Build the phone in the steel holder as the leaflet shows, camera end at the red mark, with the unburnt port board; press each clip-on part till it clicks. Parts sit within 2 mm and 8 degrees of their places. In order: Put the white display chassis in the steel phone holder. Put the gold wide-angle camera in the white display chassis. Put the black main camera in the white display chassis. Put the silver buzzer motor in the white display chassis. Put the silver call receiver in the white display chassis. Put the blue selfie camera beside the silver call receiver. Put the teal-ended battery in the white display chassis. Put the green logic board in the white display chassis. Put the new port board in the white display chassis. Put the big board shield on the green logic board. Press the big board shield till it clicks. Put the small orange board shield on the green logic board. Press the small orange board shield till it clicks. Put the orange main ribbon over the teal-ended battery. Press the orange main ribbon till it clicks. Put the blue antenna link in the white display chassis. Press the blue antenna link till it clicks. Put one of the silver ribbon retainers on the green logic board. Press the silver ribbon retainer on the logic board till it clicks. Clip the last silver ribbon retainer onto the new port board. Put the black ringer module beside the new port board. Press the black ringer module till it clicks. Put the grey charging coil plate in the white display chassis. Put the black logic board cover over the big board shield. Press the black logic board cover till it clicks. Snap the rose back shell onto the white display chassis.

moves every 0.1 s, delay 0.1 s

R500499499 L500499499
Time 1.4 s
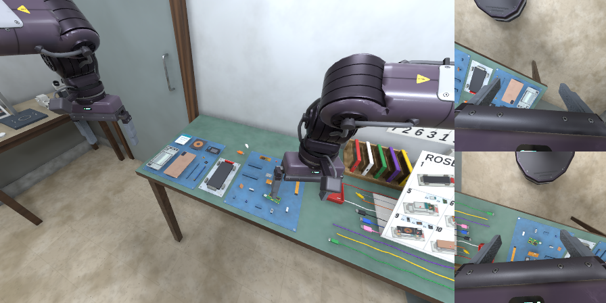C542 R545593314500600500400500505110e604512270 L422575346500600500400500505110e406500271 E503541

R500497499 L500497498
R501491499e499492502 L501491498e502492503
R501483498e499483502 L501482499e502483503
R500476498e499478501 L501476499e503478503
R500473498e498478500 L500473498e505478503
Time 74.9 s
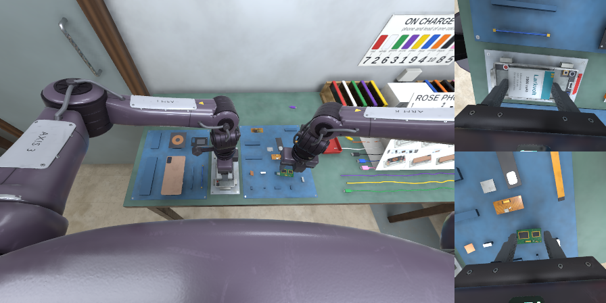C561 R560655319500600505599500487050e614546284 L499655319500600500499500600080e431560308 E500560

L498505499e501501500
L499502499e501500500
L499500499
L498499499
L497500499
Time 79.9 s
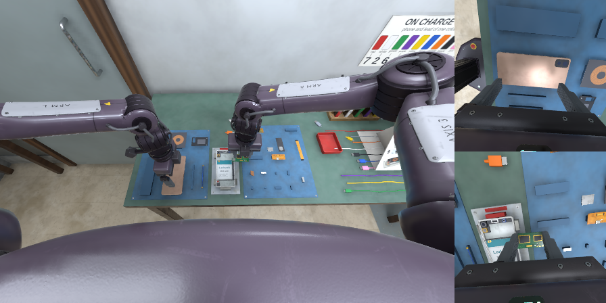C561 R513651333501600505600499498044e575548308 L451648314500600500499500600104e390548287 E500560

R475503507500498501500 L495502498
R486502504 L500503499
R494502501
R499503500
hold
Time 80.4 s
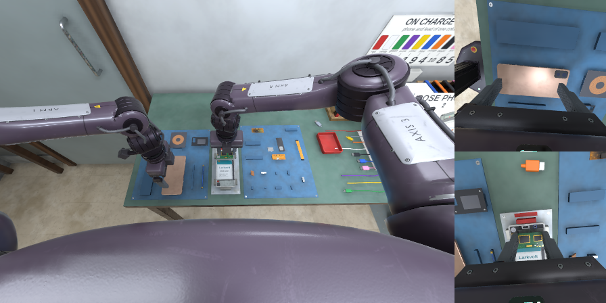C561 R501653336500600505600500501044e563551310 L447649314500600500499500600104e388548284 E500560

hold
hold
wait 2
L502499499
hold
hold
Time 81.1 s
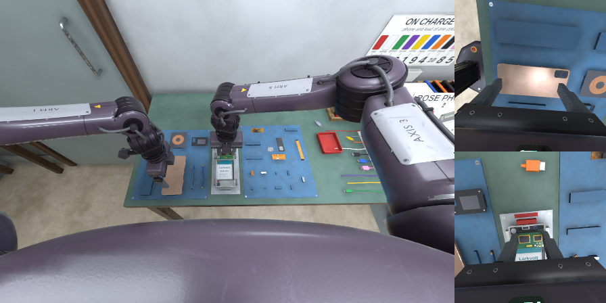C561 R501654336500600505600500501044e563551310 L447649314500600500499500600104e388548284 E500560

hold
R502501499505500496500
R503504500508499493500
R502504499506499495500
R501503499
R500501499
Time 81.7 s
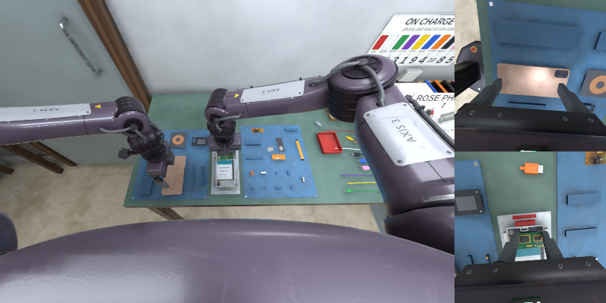C561 R501655336507599513600493502044e559551310 L447649314500600500499500600104e388548284 E500560

R500500499
R500500499500500501500
R500501499500500502500
R500501498
R500500497
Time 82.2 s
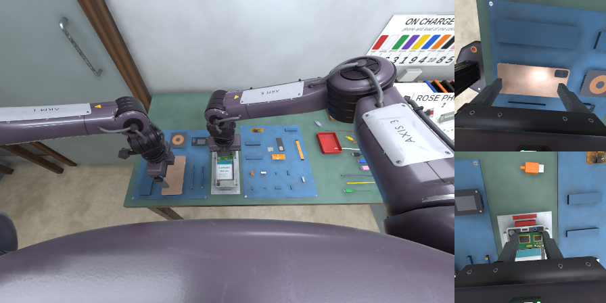C561 R501656336506599513600494501044e560552310 L447649314500600500499500600104e388548284 E500560

hold
R500500497500500501500
hold
hold
R500500498
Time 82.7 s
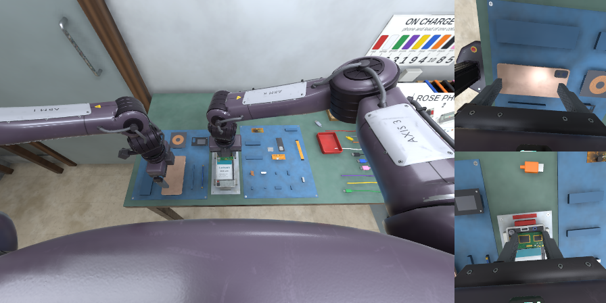C561 R501656336505599514600495501044e561552310 L447649314500600500499500600104e388548284 E500560

R500500498500500500510
R500500498500500500504
hold
hold
hold
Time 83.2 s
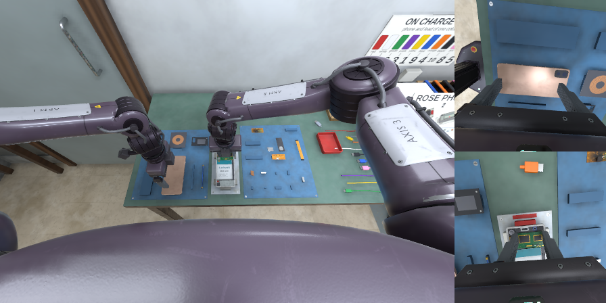C561 R501656336505599514600495501044e560552310 L447649314500600500499500600104e388548284 E500560

hold
hold
hold
R501496499
R503492499500500500469
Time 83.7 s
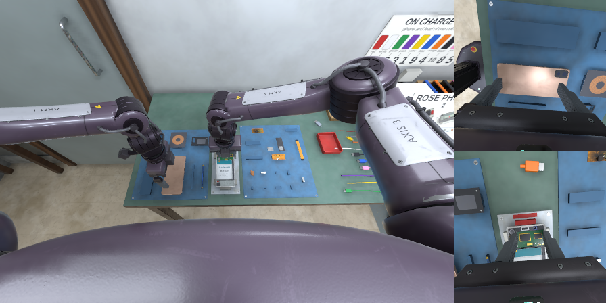C561 R501656336505599514600495501048e560552310 L447649314500600500499500600104e388548284 E500560

R512490499499500500500
R523492498498500501500
R537494498497500501500
R548495499496500501500
R553496499496499501500
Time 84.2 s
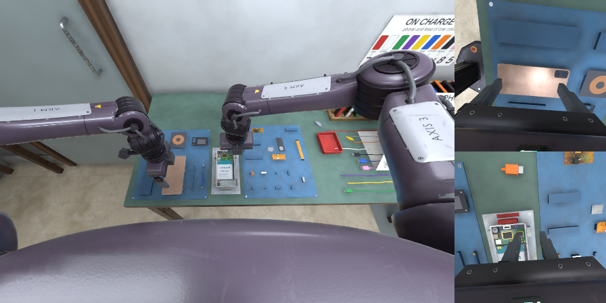C561 R513652336504599510600496501027e571549309 L447649314500600500499500600104e388548284 E500560

R554498498496499501500e542490487
R553500498496500501500 Le500499501
R552502498496500501500
R548504498497500501500
R541505498497500501500
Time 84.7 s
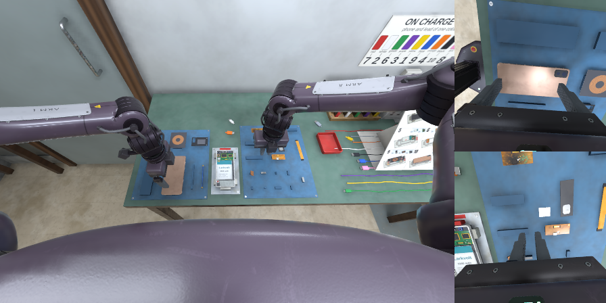C561 R542652335501600503600499502017e593544301 L447650314500600500499500600104e388548284 E500560

R529504499498500501500
R517503499
R507503498
R502503499
hold
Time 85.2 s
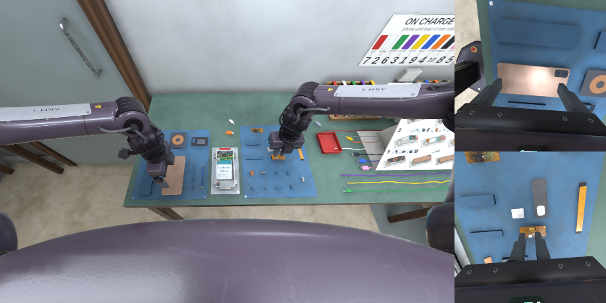C561 R553655335500600501600500502017e602545296 L447649314500600500499500600104e388548284 E500560

hold
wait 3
R499499499
R498499499
hold
hold
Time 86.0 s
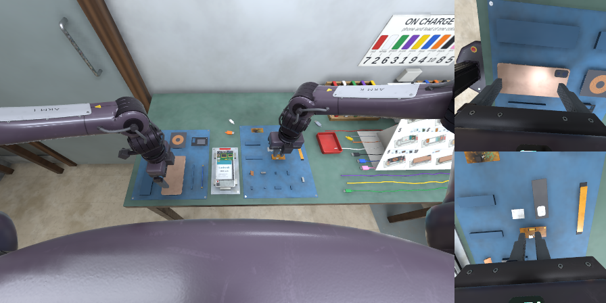C561 R552655335500600501600500502017e601545296 L447649314500600500499500600104e388548284 E500560

hold
R501503499499501500500
R501506499499502500500
R501506499
R501505500
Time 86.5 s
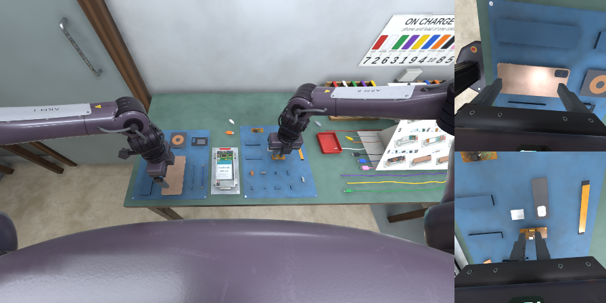C561 R552656335500600499600500501017e601546297 L447649314500600500499500600104e388548284 E500560

R500505499
R500504499
R500502499
hold
hold
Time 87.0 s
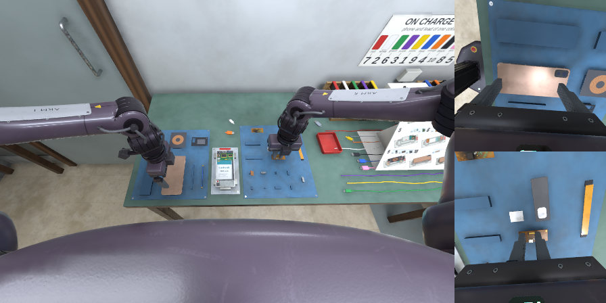C561 R552659335500600500600500500017e600547297 L447649314500600500499500600104e388548284 E500560

R500499499501501500483
hold
R501499499500500500500
hold
hold
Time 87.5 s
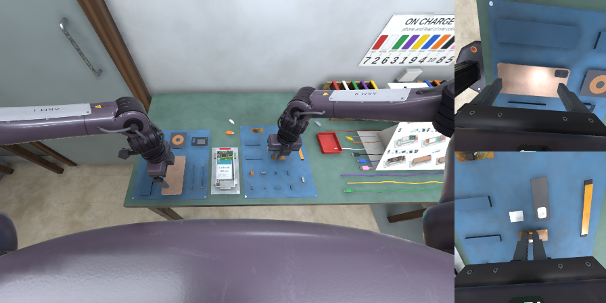C561 R552659335500600500600500500008e601547297 L447649314500600500499500600104e388548284 E500560

R500500499
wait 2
R500495498
R498490498
R491486494
R482484489
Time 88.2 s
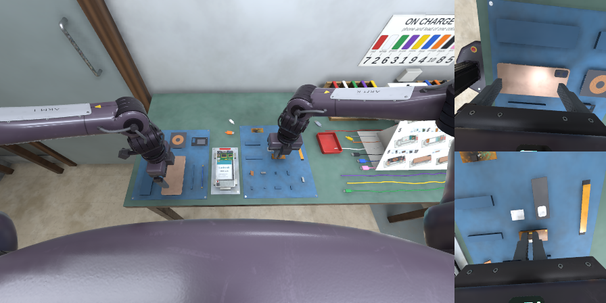C561 R552657335500600500600500500008e601546296 L447650314500600500499500600104e388548284 E500560

R470487483
R461491478
R456495475
R456496475500499500500e473504515
R456498475e470503515
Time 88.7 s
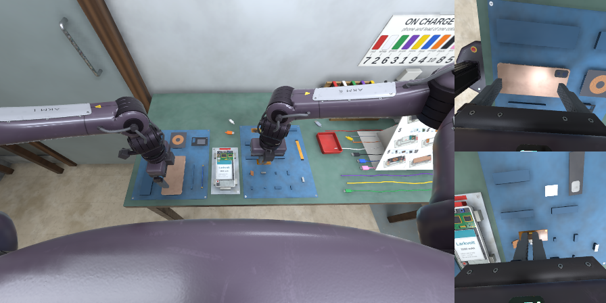C561 R535651326500600500600500500008e594546301 L447649314500600500499500600104e388548285 E500560

R456500475e468507514
R457501474e464508513
R457502475
R461504478
R467504481
